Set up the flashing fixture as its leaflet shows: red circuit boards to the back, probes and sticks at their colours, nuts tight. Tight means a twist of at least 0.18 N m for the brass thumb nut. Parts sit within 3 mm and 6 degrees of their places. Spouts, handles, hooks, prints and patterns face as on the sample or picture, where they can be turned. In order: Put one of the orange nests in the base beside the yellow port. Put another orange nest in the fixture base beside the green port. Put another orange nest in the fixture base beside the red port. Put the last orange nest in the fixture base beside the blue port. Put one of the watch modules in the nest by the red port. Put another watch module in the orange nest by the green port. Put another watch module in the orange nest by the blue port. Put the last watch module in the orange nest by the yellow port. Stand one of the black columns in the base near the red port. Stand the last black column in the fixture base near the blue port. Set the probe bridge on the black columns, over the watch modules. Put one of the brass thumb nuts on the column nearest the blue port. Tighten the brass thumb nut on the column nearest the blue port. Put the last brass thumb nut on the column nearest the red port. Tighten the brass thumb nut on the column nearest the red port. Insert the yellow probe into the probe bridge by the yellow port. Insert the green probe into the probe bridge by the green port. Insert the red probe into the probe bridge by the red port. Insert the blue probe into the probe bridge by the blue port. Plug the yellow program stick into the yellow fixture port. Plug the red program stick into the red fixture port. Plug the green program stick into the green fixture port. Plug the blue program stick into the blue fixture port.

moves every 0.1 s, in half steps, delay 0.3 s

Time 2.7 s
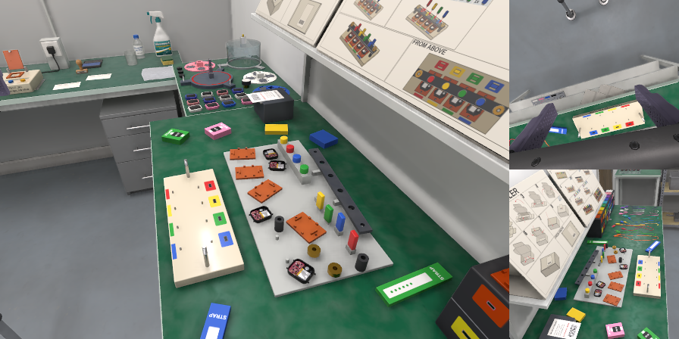C536 R396549358500600500478500598110e343526421

hold
B504500501
B514498503
B528497506
B541496509
B551495511
B557494513
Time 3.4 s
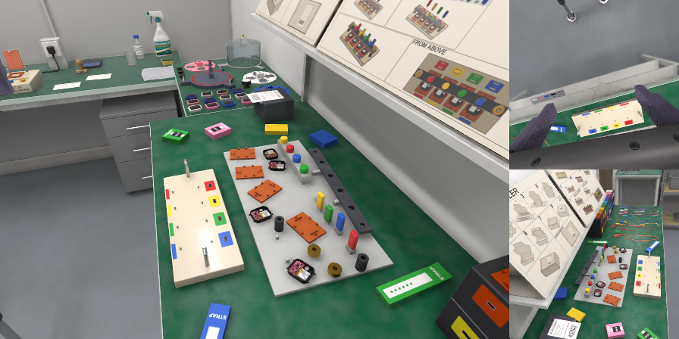C536 R401549360500600500478500597110e348526422

B560493513
B560493513
B555494512
B547495511
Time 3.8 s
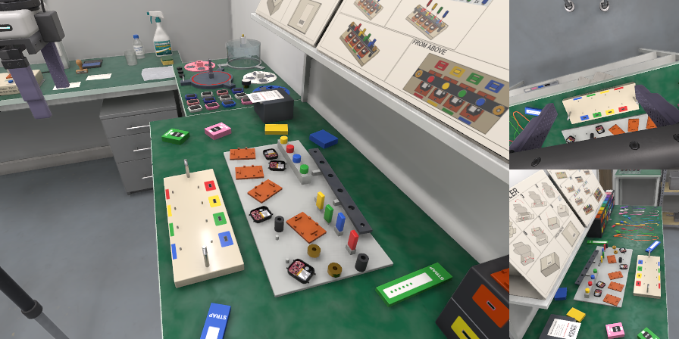C536 R425549368500600500474500597110e368526428

B537497508
B524498505
B510499502
hold
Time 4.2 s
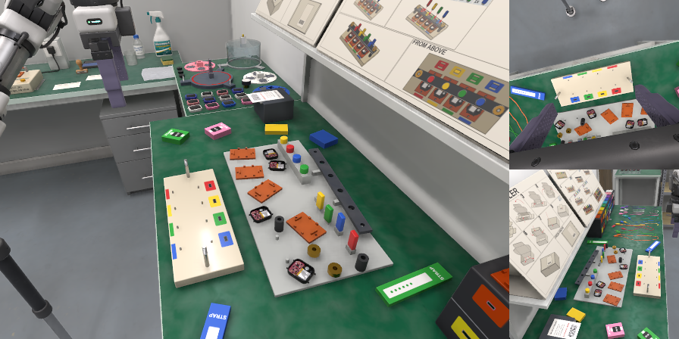C536 R445550376499600500471500596110e386526434

hold
hold
hold
hold
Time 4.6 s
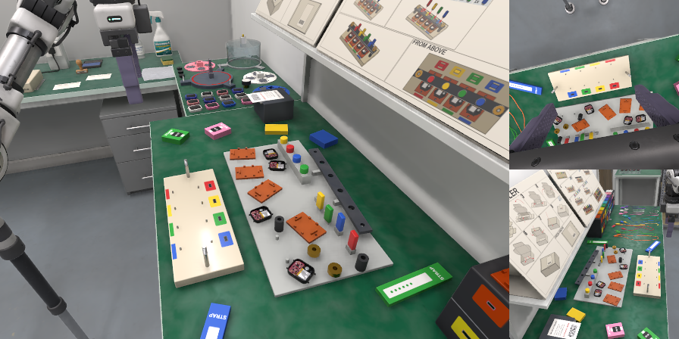C536 R447549377500600500471500596110e388526435

hold
E496507
E484529
E469556
E459574
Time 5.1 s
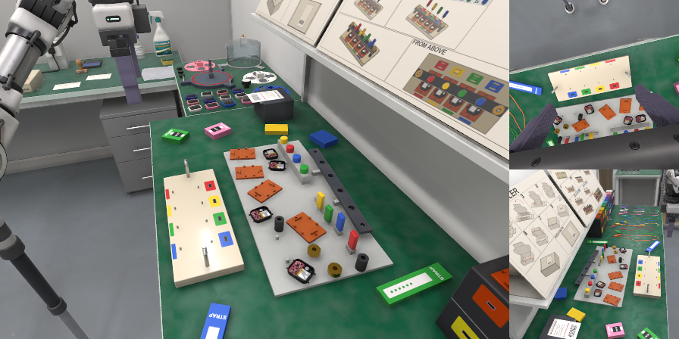C536 R447549377500600500471500596110e388526435

E461571
E474548
hold
hold
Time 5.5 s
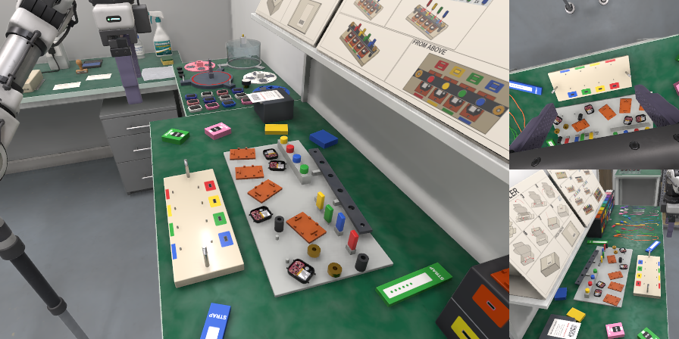C536 R447549377500600500471500596110e388526435

hold
hold
hold
hold
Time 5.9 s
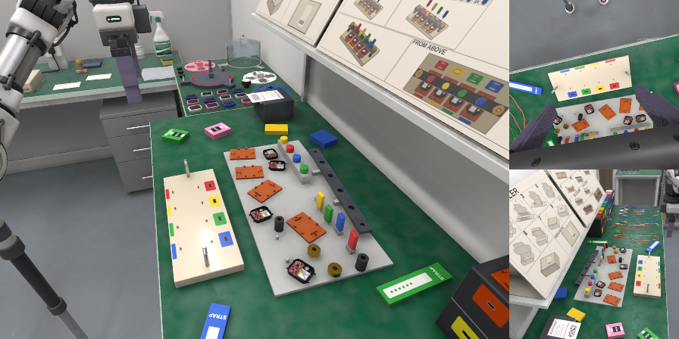C536 R447549377500600500471500596110e388526435

R509512504502500502500
R523524506504500503500
R541542512506500503500
R554560516504500503500
R569576521
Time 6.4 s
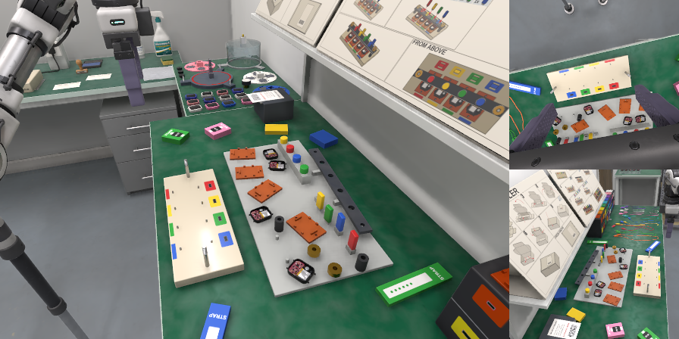C536 R450552378498600501471498596110e390527435

R579588525e539538507
R583594525499500496500e539542507
R583592525e541546508
R577586522497502495500e540544503
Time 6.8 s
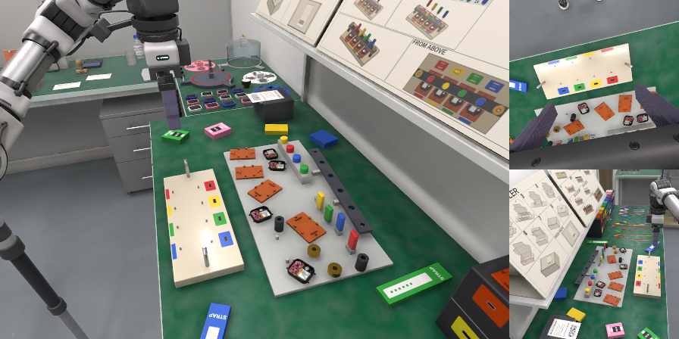C536 R464568382497600502470497595110e399533435

R569578521e536546503
R554560516499500496500e528536501
R537540511
R519520506
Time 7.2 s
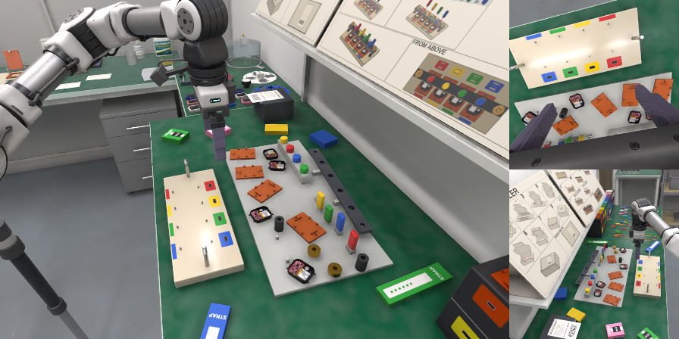C536 R480586387499600501471499596110e408543436

hold
hold
hold
hold
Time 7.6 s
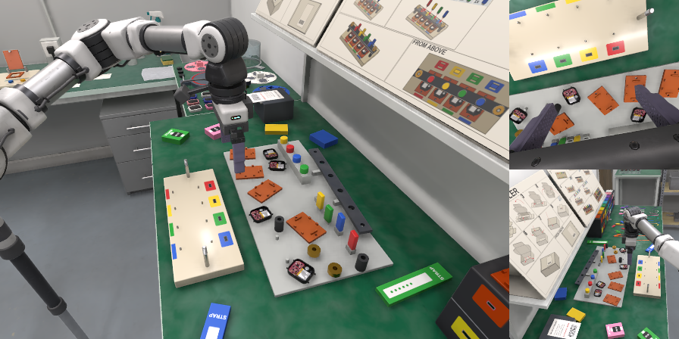C536 R485592389500600500471500596110e411546436

R500500500
R500508500e500508500
R500516500e500518500
R500518500e500520500
Re500510500
hold
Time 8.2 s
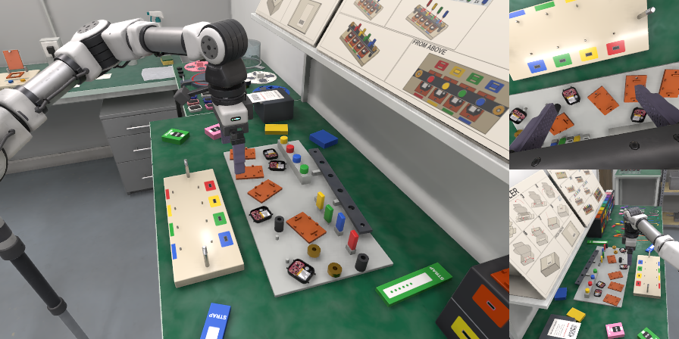C536 R485594389500600501471500596110e411548436

R500500500
hold
hold
R500488502500498500500
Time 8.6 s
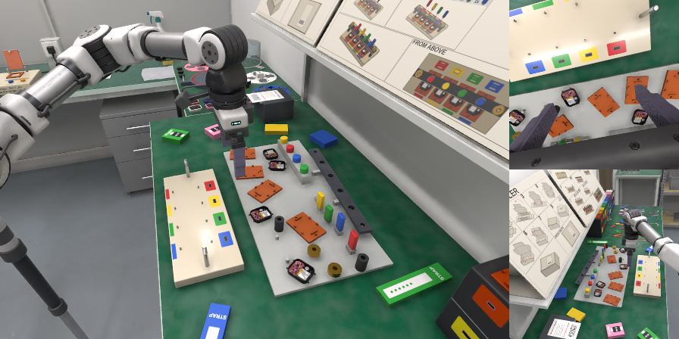C536 R485595389500600500471500596110e411549436

R501476506500496500474
R501476518500488500500
R500486531500476500500
R503504549498462500500
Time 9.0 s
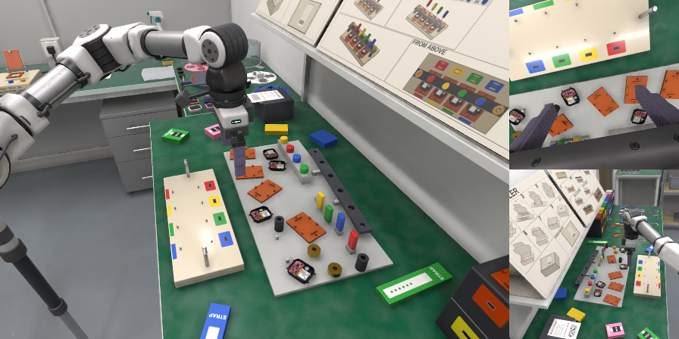C536 R486592389500600500469500595110e410548436

R504522568498450500500
R505540584500438500500
R505552594500428500500
R506560601500422500500
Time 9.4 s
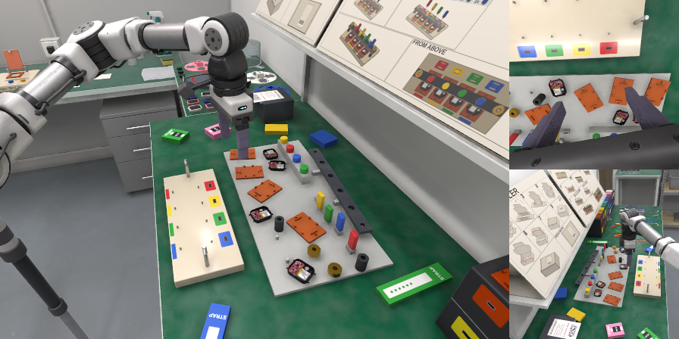C536 R486593400500600500445500584084e406548438

R506560599500424500500
R504556588500434500500
R505550574500444498500
R502538555502458498500
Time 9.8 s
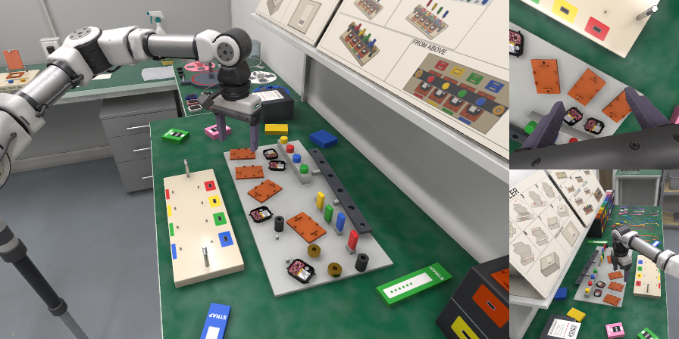C536 R487605421500600499409500541084e400552442

R501528537502472500500
R501514518500486500500
hold
hold
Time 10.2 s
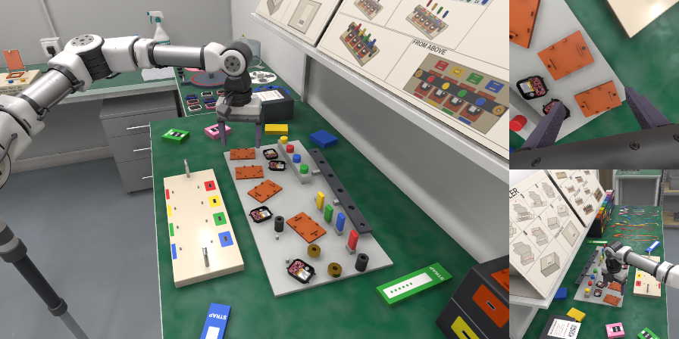C536 R488614433500600500400500509084e399556443

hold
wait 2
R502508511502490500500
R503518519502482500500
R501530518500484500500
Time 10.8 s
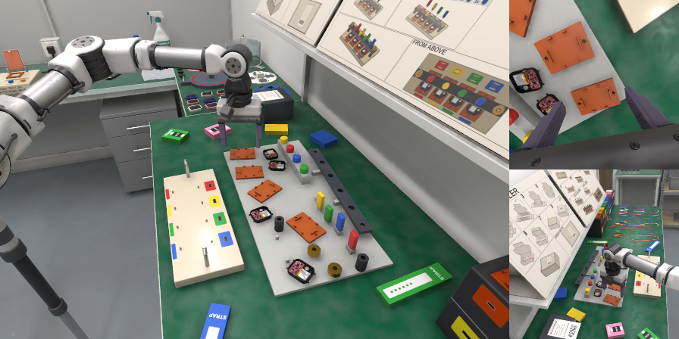C536 R488614434500600499400500507084e399556443

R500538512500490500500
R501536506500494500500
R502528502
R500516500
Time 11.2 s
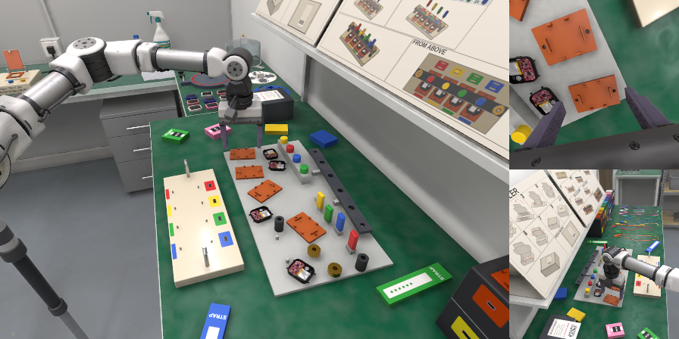C536 R488619437500600500400500497084e399559444

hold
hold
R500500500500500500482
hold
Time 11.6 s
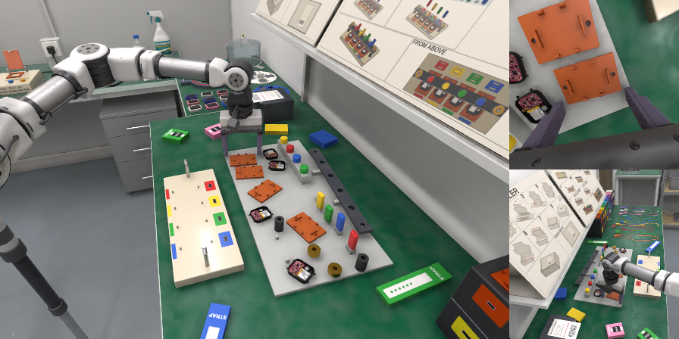C536 R488624438500600500400500495084e399561444

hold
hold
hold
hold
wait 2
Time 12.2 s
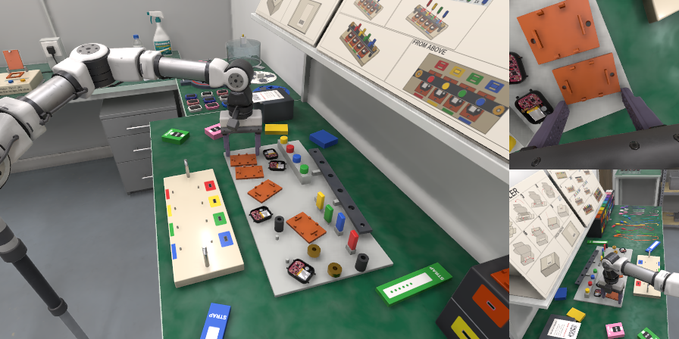C536 R488624438500600500400500495073e399561444

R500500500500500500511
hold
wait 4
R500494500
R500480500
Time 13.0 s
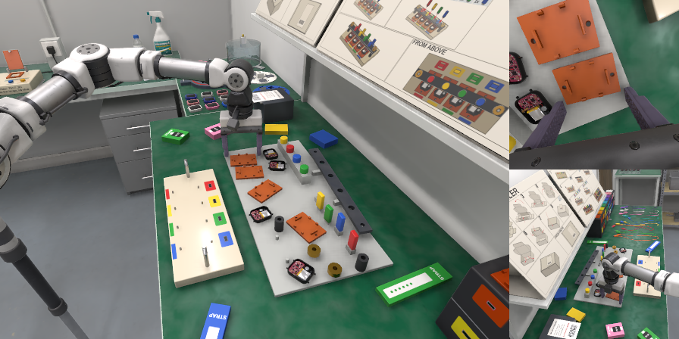C536 R488624438500600500400500495084e399561444

R500468500
R500460500
R500454500
R500450498
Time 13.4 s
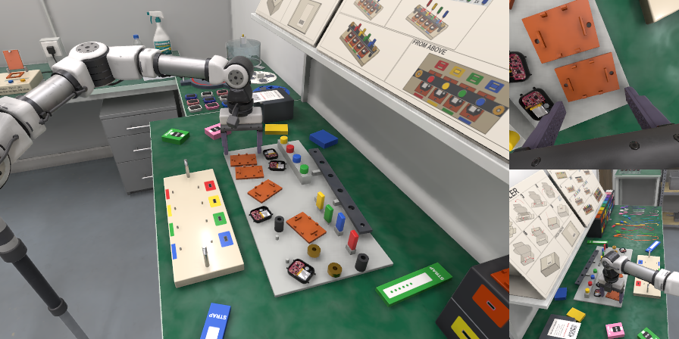C536 R488620438500600500400500495084e399559444

R499462492500498500500
R503482484
R502502478500496500500
R502518476500496500500
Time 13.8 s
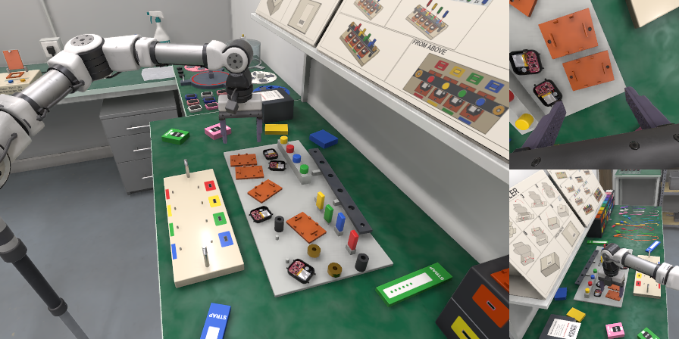C536 R488611437500600500400500495084e399554443

R502520480498496500500
hold
R500502498500500500500
hold
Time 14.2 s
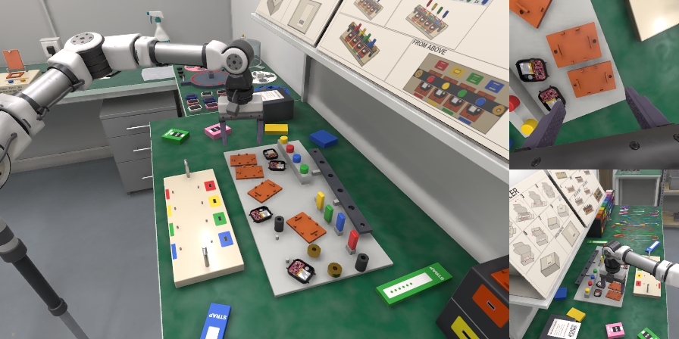C536 R489613432500600500400500492084e400555442

hold
R501510496500498500500
R502522490
R500536488
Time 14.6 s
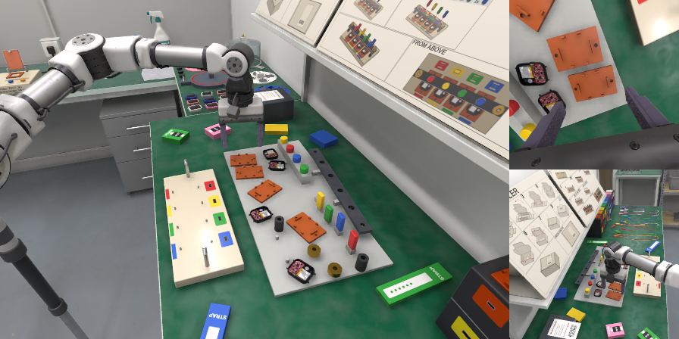C536 R489613432500600500400500492084e400555442

R499544492e502514502
R500540498500498500500e504510501
R500528500
R500514500
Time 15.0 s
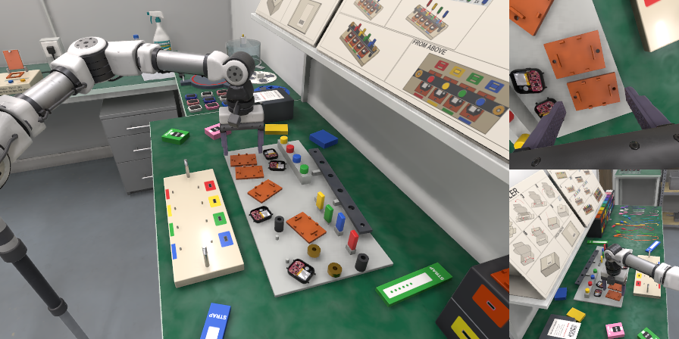C536 R489620430500600500400500491084e400557443

hold
R500500500
R500500500500500500483
hold
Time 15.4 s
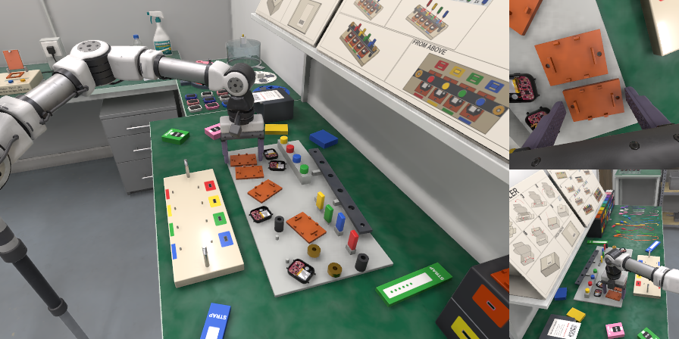C536 R489624430500600500400500490084e401559443

hold
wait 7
R498486498
R497474495
R492466488
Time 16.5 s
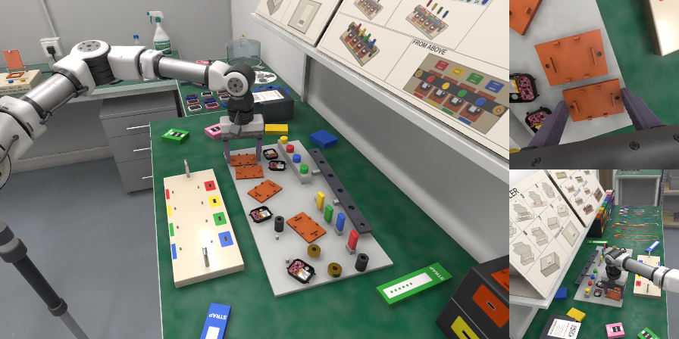C536 R489624430500600500400500490073e401559443

R484464475500498500500
R470464452500494500500
R458466431500492500500
R446472415500490500500
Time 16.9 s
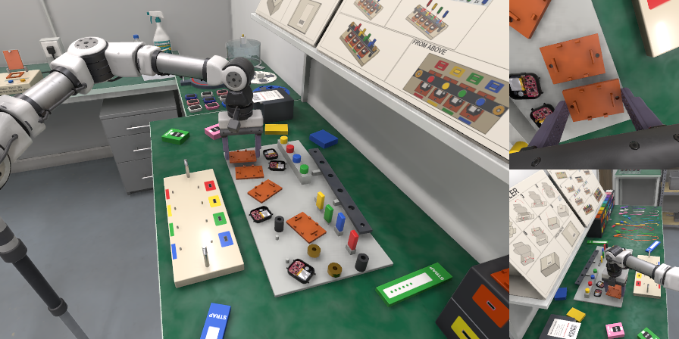C536 R488619428500600500400500490073e399555443

R441474402498488500500
R436478395498488502500
R436482395498488502500e491500502
R439488401500490500500e499510504
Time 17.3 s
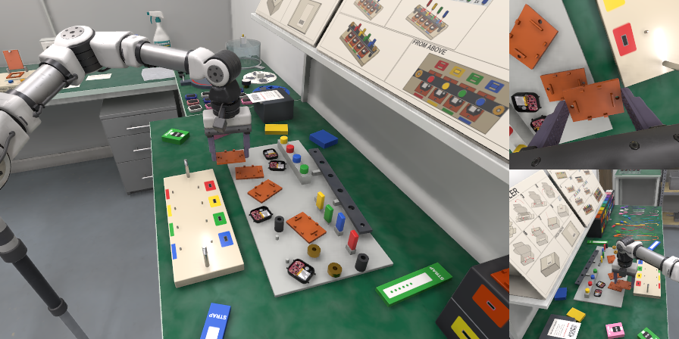C536 R478612412501600501401501483073e393548442

R445496413500490500500
R458508431498492502500
R471520450498494502500
R483530470
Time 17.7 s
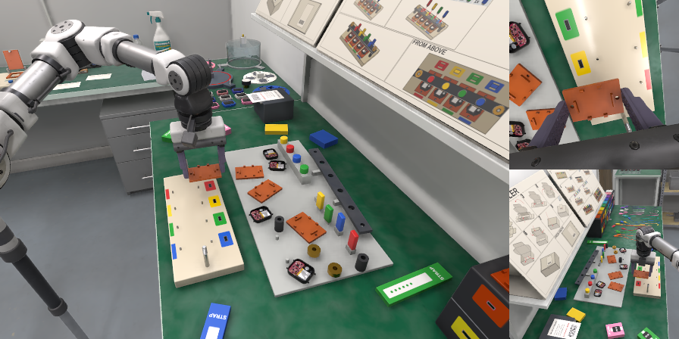C536 R464608390501600501403501475073e392546442

R492530486
R497520495
hold
hold
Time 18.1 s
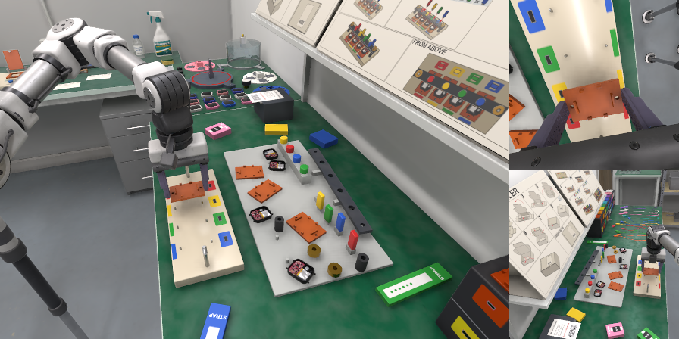C536 R459613381500600500404500472073e394547442

hold
R502508498
R502516498500498500500
R502520498
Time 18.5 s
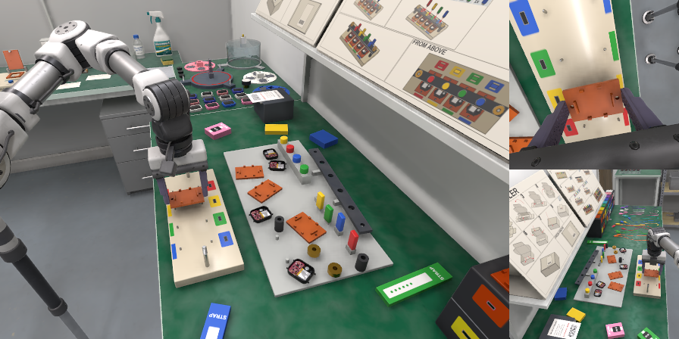C536 R459615381500600500404500472073e394548442

R500518500
R500514500
R500512500
R500512500
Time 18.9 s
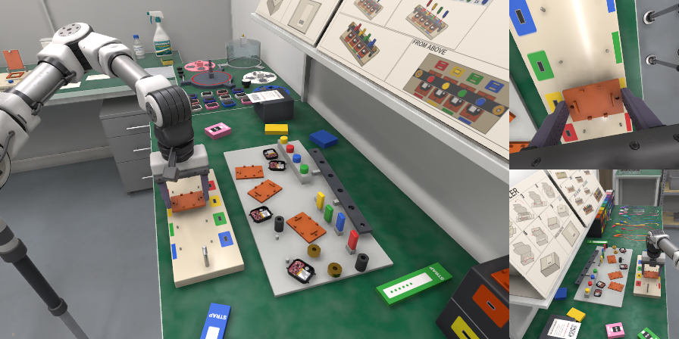C536 R459619381500600500404500471073e395549442

R500514500
R500516500
R500514500
R500516500
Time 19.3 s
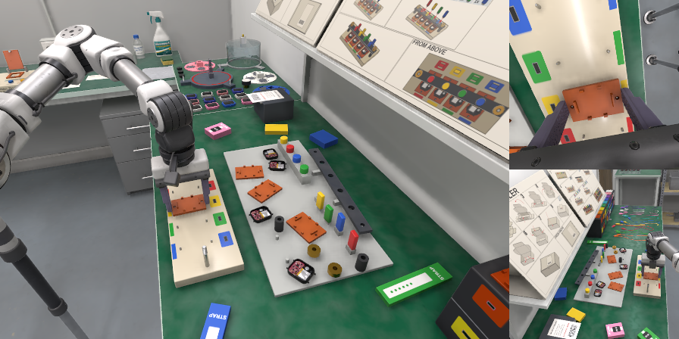C536 R459621381500600500404500471073e396550443

hold
hold
R500516500500500500510
R500516500500500500506
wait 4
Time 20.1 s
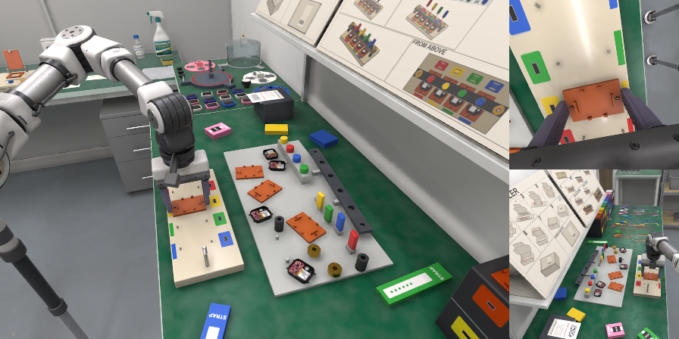C536 R459621381500600500404500471073e396550443

R500508500
R500502500
R500490500
R500474498
R504462501502498498500
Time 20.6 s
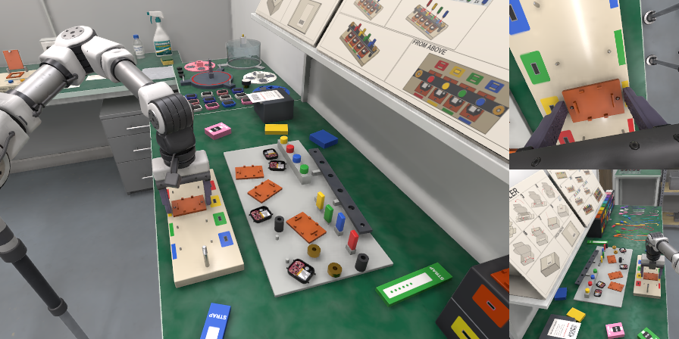C536 R459621381500600500404500471079e396551443

R513456504500496498500
R532462512500490500505
R555474520500482500500
R580490527500476500500
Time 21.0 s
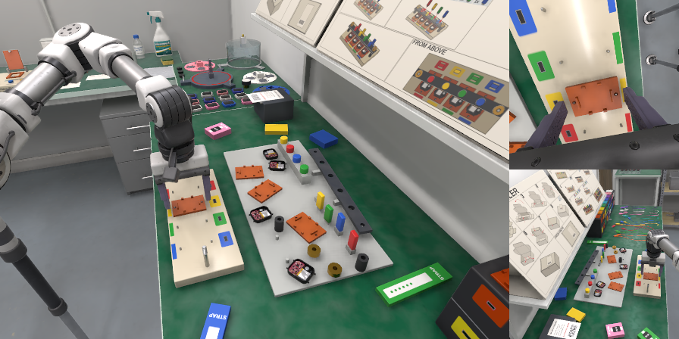C536 R460616381500600501405501470079e395547442

R601504535500470500500
R609512538500466500500
R605516538500468498500
R588516530500474498500
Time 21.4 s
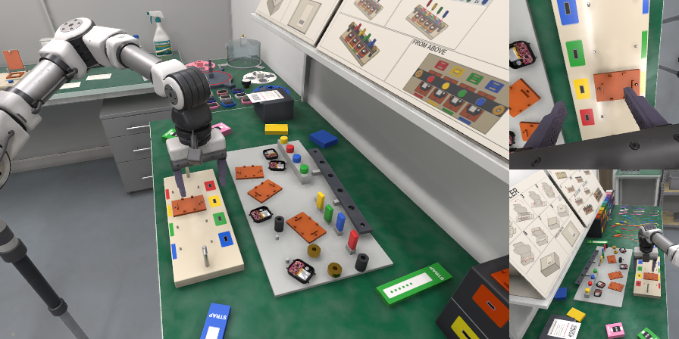C536 R474611386500600500410500456084e404547438

R563514522500480498500
R538510513500488498500
hold
hold
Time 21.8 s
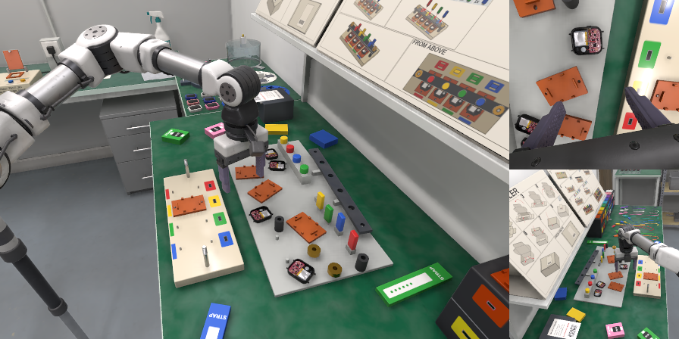C536 R494614393500600500422500438084e416550434

R500500502
hold
R508504503500498500500
R521510508500494500500
